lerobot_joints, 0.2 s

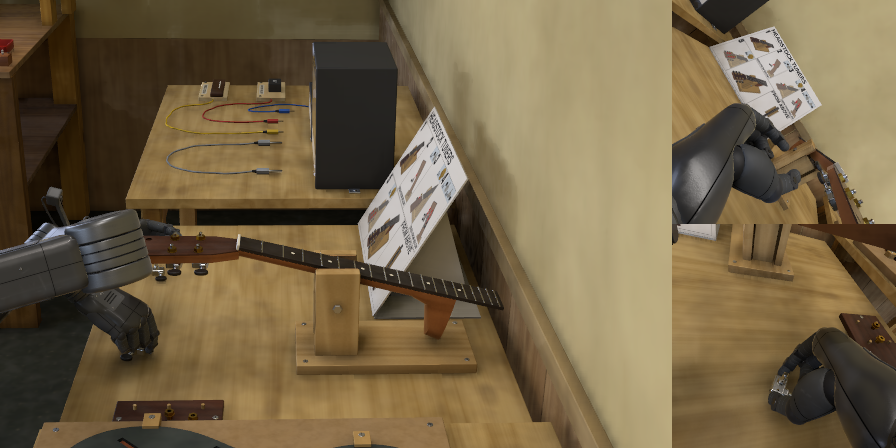R joints 112 3 -110 115 61 -95 163, 440 40 17, 23 25 -94, 74 -67 0, 10, tips 15 29 124, 16 63 125, 7 44 64, -10 41 57, -22 41 52. L joints 9 5 0 134 26 -38 80, 505 139 154, 58 -81 14, -81 -58 0, 14, tips 15 -26 124, 16 -67 125, 7 -43 74, -10 -40 66, -21 -39 60. Torso joints 176. Base. Camera 295 -1468 865, 28 88 -39, 96 -30 2
{"right_j1.pos": 111.9, "right_j2.pos": 3.2, "right_j3.pos": -109.6, "right_j4.pos": 115.4, "right_j5.pos": 61.1, "right_j6.pos": -95.1, "right_j7.pos": 163.1, "right_grip.pos": 11, "right_thumb_x.pos": 14.9, "right_thumb_y.pos": 28.6, "right_thumb_z.pos": 124.2, "right_index_x.pos": 15.6, "right_index_y.pos": 63.4, "right_index_z.pos": 125.1, "right_middle_x.pos": 6.5, "right_middle_y.pos": 44.5, "right_middle_z.pos": 63.6, "right_ring_x.pos": -10.0, "right_ring_y.pos": 41.3, "right_ring_z.pos": 56.7, "right_little_x.pos": -21.6, "right_little_y.pos": 40.8, "right_little_z.pos": 51.5, "left_j1.pos": 9.2, "left_j2.pos": 4.9, "left_j3.pos": -0.4, "left_j4.pos": 134.2, "left_j5.pos": 26.5, "left_j6.pos": -38.2, "left_j7.pos": 80.4, "left_grip.pos": 15, "left_thumb_x.pos": 15.3, "left_thumb_y.pos": -26.1, "left_thumb_z.pos": 124.0, "left_index_x.pos": 15.5, "left_index_y.pos": -67.1, "left_index_z.pos": 125.0, "left_middle_x.pos": 6.6, "left_middle_y.pos": -43.5, "left_middle_z.pos": 74.3, "left_ring_x.pos": -9.7, "left_ring_y.pos": -40.2, "left_ring_z.pos": 66.4, "left_little_x.pos": -21.4, "left_little_y.pos": -39.3, "left_little_z.pos": 60.1, "t1.pos": 176.3, "forward.pos": 0.0, "left.pos": 0.0, "turn_left.pos": 0.0}

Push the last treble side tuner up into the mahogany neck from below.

{"right_j1.pos": 113.5, "right_j2.pos": 6.4, "right_j3.pos": -108.9, "right_j4.pos": 118.7, "right_j5.pos": 59.8, "right_j6.pos": -93.0, "right_j7.pos": 158.8, "right_grip.pos": 0, "right_thumb_x.pos": 16.1, "right_thumb_y.pos": 43.0, "right_thumb_z.pos": 120.3, "right_index_x.pos": 17.5, "right_index_y.pos": 50.5, "right_index_z.pos": 121.2, "right_middle_x.pos": 6.5, "right_middle_y.pos": 44.3, "right_middle_z.pos": 63.5, "right_ring_x.pos": -10.5, "right_ring_y.pos": 41.8, "right_ring_z.pos": 56.5, "right_little_x.pos": -21.2, "right_little_y.pos": 40.8, "right_little_z.pos": 51.4, "left_j1.pos": 9.2, "left_j2.pos": 4.9, "left_j3.pos": -0.4, "left_j4.pos": 134.2, "left_j5.pos": 26.4, "left_j6.pos": -38.3, "left_j7.pos": 80.4, "left_grip.pos": 15, "left_thumb_x.pos": 15.5, "left_thumb_y.pos": -26.0, "left_thumb_z.pos": 124.0, "left_index_x.pos": 15.4, "left_index_y.pos": -67.2, "left_index_z.pos": 125.0, "left_middle_x.pos": 6.6, "left_middle_y.pos": -43.5, "left_middle_z.pos": 74.4, "left_ring_x.pos": -9.7, "left_ring_y.pos": -40.2, "left_ring_z.pos": 66.5, "left_little_x.pos": -21.2, "left_little_y.pos": -39.3, "left_little_z.pos": 60.2, "t1.pos": 176.2, "forward.pos": -0.1, "left.pos": 0.0, "turn_left.pos": 0.0}
